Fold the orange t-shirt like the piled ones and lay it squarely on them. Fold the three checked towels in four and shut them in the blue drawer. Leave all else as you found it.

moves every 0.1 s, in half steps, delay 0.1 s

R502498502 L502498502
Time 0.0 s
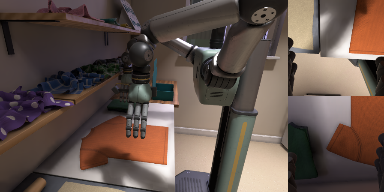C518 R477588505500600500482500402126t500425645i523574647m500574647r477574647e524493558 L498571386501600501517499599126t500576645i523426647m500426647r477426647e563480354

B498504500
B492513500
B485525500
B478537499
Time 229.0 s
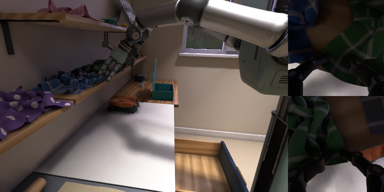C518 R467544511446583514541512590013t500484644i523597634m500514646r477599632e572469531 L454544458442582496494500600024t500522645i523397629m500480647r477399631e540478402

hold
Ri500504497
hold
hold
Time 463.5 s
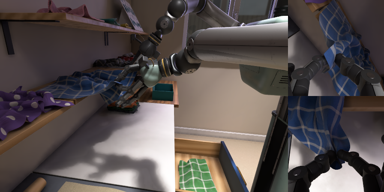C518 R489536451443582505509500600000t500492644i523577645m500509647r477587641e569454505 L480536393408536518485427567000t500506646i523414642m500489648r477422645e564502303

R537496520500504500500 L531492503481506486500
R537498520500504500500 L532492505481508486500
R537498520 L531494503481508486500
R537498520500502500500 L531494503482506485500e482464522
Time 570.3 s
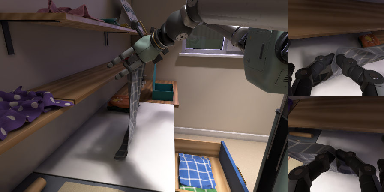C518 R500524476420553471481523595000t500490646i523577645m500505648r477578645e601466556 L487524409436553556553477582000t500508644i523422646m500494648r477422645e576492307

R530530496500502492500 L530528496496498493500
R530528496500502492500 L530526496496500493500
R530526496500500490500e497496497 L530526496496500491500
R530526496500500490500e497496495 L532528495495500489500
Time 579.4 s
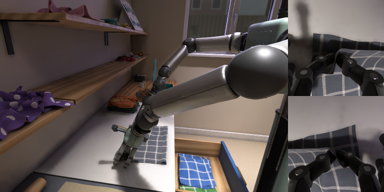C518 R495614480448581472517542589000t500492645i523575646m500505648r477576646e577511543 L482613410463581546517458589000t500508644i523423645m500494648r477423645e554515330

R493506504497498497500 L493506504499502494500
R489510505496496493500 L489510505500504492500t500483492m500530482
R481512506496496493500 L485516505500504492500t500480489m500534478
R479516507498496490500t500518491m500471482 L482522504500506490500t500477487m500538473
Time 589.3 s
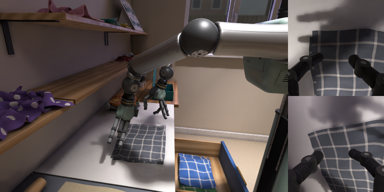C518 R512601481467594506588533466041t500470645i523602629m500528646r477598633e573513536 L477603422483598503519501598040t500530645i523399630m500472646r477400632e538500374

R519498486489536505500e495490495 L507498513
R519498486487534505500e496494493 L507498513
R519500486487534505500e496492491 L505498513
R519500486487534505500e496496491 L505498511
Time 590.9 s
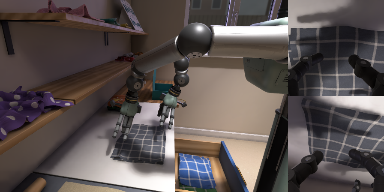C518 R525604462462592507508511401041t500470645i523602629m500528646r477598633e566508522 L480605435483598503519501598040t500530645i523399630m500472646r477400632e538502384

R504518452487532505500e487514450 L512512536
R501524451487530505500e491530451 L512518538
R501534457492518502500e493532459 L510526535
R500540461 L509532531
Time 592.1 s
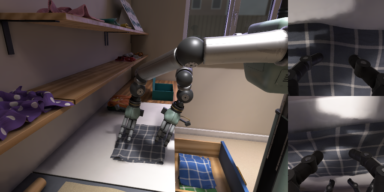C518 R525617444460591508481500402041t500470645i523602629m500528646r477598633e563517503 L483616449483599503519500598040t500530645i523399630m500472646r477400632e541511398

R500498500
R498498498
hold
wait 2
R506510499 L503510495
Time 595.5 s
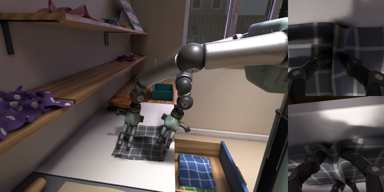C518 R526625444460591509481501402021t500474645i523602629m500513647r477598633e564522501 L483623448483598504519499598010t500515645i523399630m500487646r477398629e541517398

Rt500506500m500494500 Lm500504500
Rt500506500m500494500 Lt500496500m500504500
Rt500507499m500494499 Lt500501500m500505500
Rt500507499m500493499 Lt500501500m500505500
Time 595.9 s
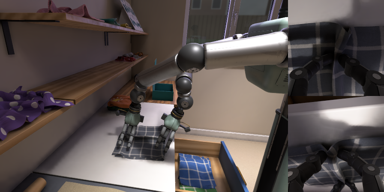C518 R526625444460591509481501402014t500477646i523602629m500508647r477598633e564522501 L483623448483598504519499598005t500513645i523399630m500490647r477398629e541517398

Rt500507499m500494499 Lm500505500
Rm500494500 Lt500493498i500499499m500509496r500501501
Lt500480491i500502501m500527484r500505504
Rt500506500 Lt500469482i500505504m500539469r500506505
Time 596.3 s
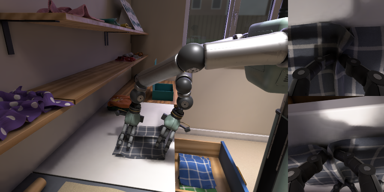C518 R526625444460591509481501402006t500479645i523602629m500502647r477598633e564522501 L483623448483598504519499598001t500513645i523399631m500494646r477398630e541516398

Lt500468480i500507505m500542466r500506505
Rt500507499 Li500505504r500506505
Rt500507499 Li500503502r500506505
R502504498t500508499 L503502497i500501501r500507505
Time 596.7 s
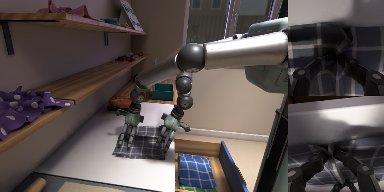C518 R526625444460591509481501402004t500480646i523602629m500502648r477598633e564522501 L483623448483598504519499598000t500511644i523409639m500494645r477405636e541517398

R502500498 L503496497r500507504
R502492498t500508499 L502490498i500502501r500504503
R504486499t500514494i500498502m500480489r500503497 L502484500i500501501r500505503
R504478499t500525487i500496503m500465475r500499500 L504478501i500502501
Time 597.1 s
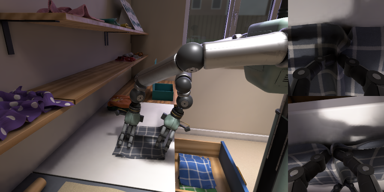C518 R526624444460591508481501402001t500484646i523602629m500503648r477598633e564522501 L483622447483599504519500598000t500511644i523411640m500494645r477412640e541516397

R504476499i500494505m500466476r500496503e497482503 L504474501i500502501r500501501
R502474502t500518492i500494505m500474484r500495504 L502472500r500501501
R502472502i500494505r500496503 L502470500i500503502r500501500
R502468500i500493505 L502468502i500503502r500497498
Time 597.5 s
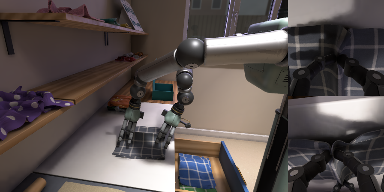C518 R526619444460591508481500402000t500484646i523596634m500502648r477591639e563519502 L483617447483598503519500598000t500511644i523413641m500494645r477414642e540512396

R504464499i500493504r500498501 L502464502
R504460499i500493504 L502462500i500501500
R502462500i500493504 L502462500i500499499
R504476499i500494503r500497502 L502476500i500500499
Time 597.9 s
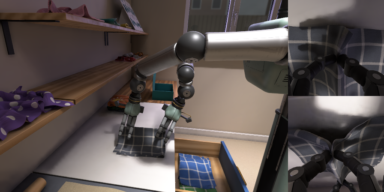C518 R526611444460591508481500402000t500484646i523588639m500502648r477588640e562514503 L483609448483598504519500598000t500511644i523416643m500494645r477414642e540507394

Ri500494503r500496502 Li500502501
Ri500495503 Li500504502
Li500505502r500498499
Ri500496502r500497502 Li500503501
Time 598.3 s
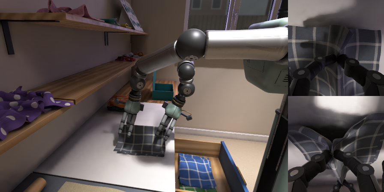C518 R526609444460591508481500402000t500484646i523581643m500502648r477584642e562513503 L483608448483599503519500598000t500511644i523418644m500494645r477413641e540506394

Rr500496502 Li500503501
hold
Rr500499500
R502494502500498500500r500498500e500490498 L502492500500498500500
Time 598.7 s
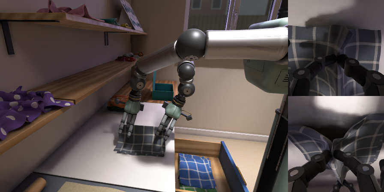C518 R526609444460591508481500402000t500484646i523578645m500502648r477581644e562513503 L483608448483599503519500598000t500511644i523422645m500494645r477411640e540506394

R502484502500496500500r500498501e500478498 L502484500500496500500
R504472499500494500500r500497501e497462503 L502472500500494500500
R504462501500492500500e497456507 L504462499500492500500
R504454501500490500500 L505454497500490500500
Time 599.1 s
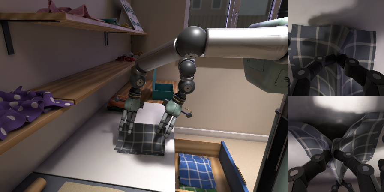C518 R526605444460591506485500401000t500484646i523578645m500502648r477578645e562508503 L483604448483599503516500599000t500511644i523422645m500494645r477411640e540504393

R505448503500488500500 L503448495500488502500
R507448505500486500500 L505446493500486500500
R507448505500484498500 L507446492500482498500
R510448508501480496500 L510448488500478498500
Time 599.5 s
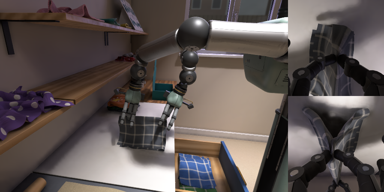C518 R527594444459591502494500400000t500484646i523578645m500502648r477577645e563500507 L484593446483599501506500600000t500511644i523422645m500494645r477411640e539498391

R515446513501476496500 L514446479499476496500
R518450517501474496500 L518452471499474496500
R518460517501474494500e518472545 L520460471499474496500e502468483
R514472517501472494500e518478543 L522472471501474496500e502472483
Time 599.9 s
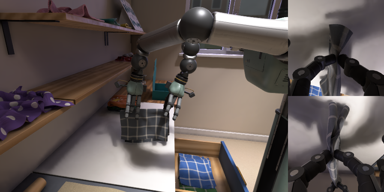C518 R530584447463593496513500401000t500484646i523578645m500502648r477577645e565493516 L487582442485599498487500599000t500511644i523422645m500494645r477411640e540492387

R512484516501472496500 L523484473501474496500e502482481
R511490514501474496500 L523492473501472496500e502486481
R511494514503474495500 L525492472501472496500e502490479
R509494512503472495500 L527492472502472498500e501494475
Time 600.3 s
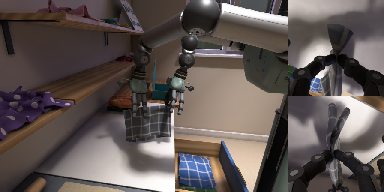C518 R532580450468594489533500406000t500484646i523578645m500502648r477577645e568489524 L491579436489599496467500594000t500511644i523422645m500494645r477411640e540486382

R509494512503472495500 L527494472503474497500e501494475
R509494512503472495500 L527494472503474495500e503488477
R509494512501474496500 L529494473501472496500e504488479
R508494510501474496500 L531496475501472496500e503494475
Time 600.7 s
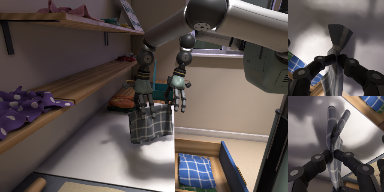C518 R534579453474595485552501415000t500485646i523578645m500502648r477577645e571488529 L497578429492600496448499585000t500511644i523422645m500494645r477411640e541483375

R506496511503472497500 L531496475503472495500e502496473
R506498509503472497500 L532496477503472495500e505490476
R508498507503472495500 L534498478503472497500e505490478
R508498507503474495500 L536498480503472497500
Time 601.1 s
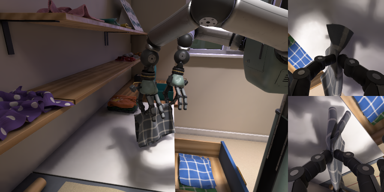C518 R535579455481596482569501428000t500485646i523578645m500502648r477577645e573487533 L504577424496600496431500572000t500511644i523422645m500494645r477411640e542481368

R505498505503474497500 L535496482503472497500
R505500505506472499500 L537498482503472497500
R505500505506472499500 L539500481505474497500
R505500505503472497500 L541500481505474497500
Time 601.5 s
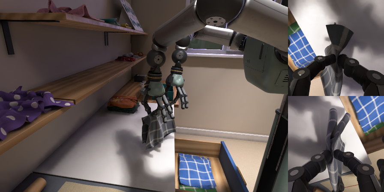C518 R536579456486597482583501444000t500485646i523578645m500502648r477577645e573486533 L511577420498600498417499556000t500511644i523422645m500494645r477411640e543481360

R505500503503472497500 L541500483505472497500
R505500503506474499500 L542500485503472497500e508502470
R505500503506472499500 L544500484503472497500e510490473
R505502503503474497500 L542500487505474497500e511490475
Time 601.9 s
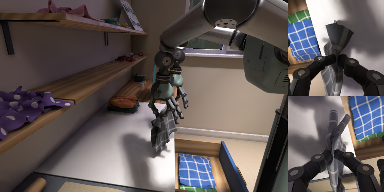C518 R536579457492598483593501462000t500485646i523578645m500502648r477577645e573485532 L520578417500600502407499538000t500511644i523422645m500494645r477411640e545482352

R504502501503476497500 L540502487503476497500
R502502502504480499500 L535502490503480497500
R502500502502486500500 L525500494503486497500
R502500502502492500500 L518500496502490498500
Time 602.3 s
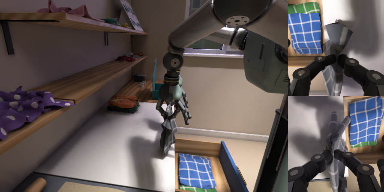C518 R537580457496599485598500479000t500485646i523578645m500502648r477577645e572484530 L528578414501600505402500522000t500511644i523422645m500494645r477411640e548481346

hold
hold
hold
hold
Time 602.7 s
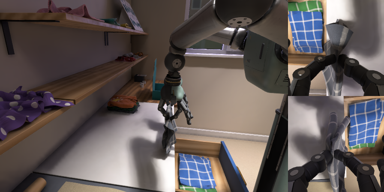C518 R537580457497599485598500481000t500485646i523578645m500502648r477577645e571484529 L529579414501600505402500519000t500511644i523422645m500494645r477411640e548482344

hold
hold
hold
hold
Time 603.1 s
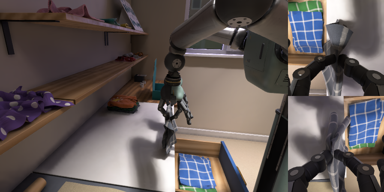C518 R537580457497599485598500481000t500485646i523578645m500502648r477577645e571484529 L529579414502600505402501519000t500511644i523422645m500494645r477411640e548482344

hold
hold
hold
hold
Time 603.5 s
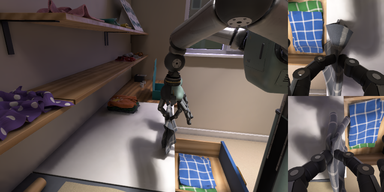C518 R537580457497599485598500481000t500485646i523578645m500502648r477577645e571484529 L529579414502600505402501519000t500511644i523422645m500494645r477411640e548482344

hold
B497500500
B487500500
L504496499500500502500 B473500500
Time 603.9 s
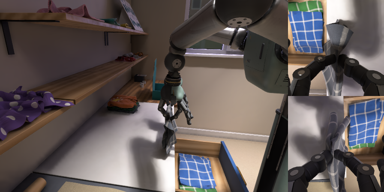C518 R537581457497599485598500481000t500485646i523578645m500502648r477577645e572484529 L530579414502600505402501519000t500511644i523422645m500494645r477411640e549482344

B459500500
L514492499 B449500500
B442500500
B442500500
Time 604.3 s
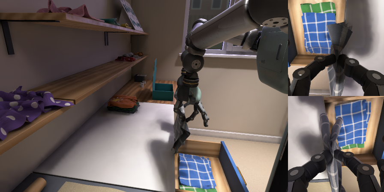C518 R556580453497599485598500481000t500485646i523578645m500502648r477577645e588483526 L549578410501600505402500519000t500511644i523422645m500494645r477411640e565482340

B445500499
B453500499
B464500500
B478500500
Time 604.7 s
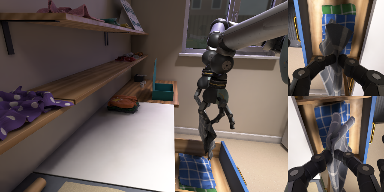C518 R579580449496599485598501481000t500485646i523578645m500502648r477577645e611484521 L571578406501600505402500519000t500511644i523422645m500494645r477411640e587482336

B491500500
hold
hold
hold
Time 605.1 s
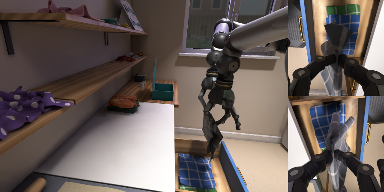C518 R582581448497599485598500481000t500485646i523578645m500502648r477577645e617484520 L574579405501600505402500519000t500511644i523422645m500494645r477411640e593482335

hold
hold
hold
hold
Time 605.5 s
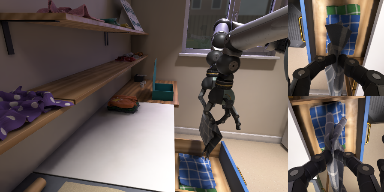C518 R582580448497599485598500481000t500485646i523578645m500502648r477577645e617484520 L575578405501600505402500519000t500511644i523422645m500494645r477411640e593482335

hold
hold
hold
hold
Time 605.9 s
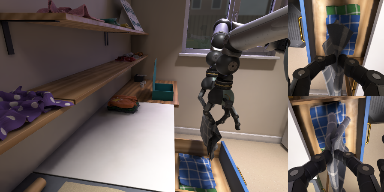C518 R582580448497599485598500481000t500485646i523578645m500502648r477577645e617484520 L574579405501600505402500519000t500511644i523422645m500494645r477411640e593482335

hold
hold
hold
hold
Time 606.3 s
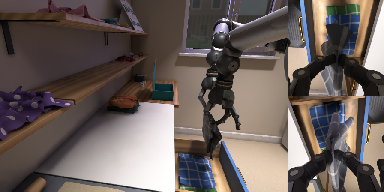C518 R582580448497599485598500481000t500485646i523578645m500502648r477577645e617484520 L574579405501600505402500519000t500511644i523422645m500494645r477411640e593482335

hold
hold
hold
hold
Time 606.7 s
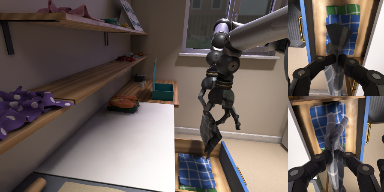C518 R582580448497599485598500481000t500485646i523578645m500502648r477577645e617484520 L574579405501600505402500519000t500511644i523422645m500494645r477411640e593482335

hold
hold
hold
hold
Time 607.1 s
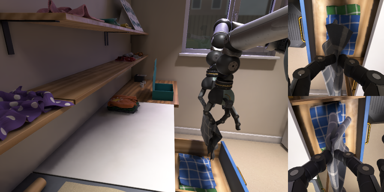C518 R582580448497599485598500481000t500485646i523578645m500502648r477577645e617484520 L574579405501600505402500519000t500511644i523422645m500494645r477411640e593482335

hold
hold
hold
hold
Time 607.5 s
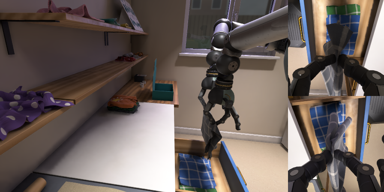C518 R582580448497599485598500481000t500485646i523578645m500502648r477577645e617484520 L574579405501600505402500519000t500511644i523422645m500494645r477411640e593482335

hold
hold
hold
hold
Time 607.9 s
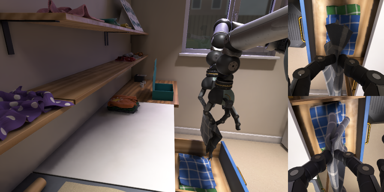C518 R582580448497599485598500481000t500485646i523578645m500502648r477577645e617484520 L574579405501600505402500519000t500511644i523422645m500494645r477411640e593482335

hold
hold
hold
hold
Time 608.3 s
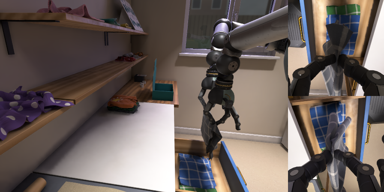C518 R582580448497599485598500481000t500485646i523578645m500502648r477577645e617484520 L574579405501600505402500519000t500511644i523422645m500494645r477411640e593482335

hold
hold
hold
hold
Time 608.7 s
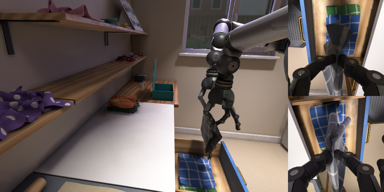C518 R582580448497599485598500481000t500485646i523578645m500502648r477577645e617484520 L574579405501600505402500519000t500511644i523422645m500494645r477411640e593482335

hold
hold
hold
R510504500 L510504500
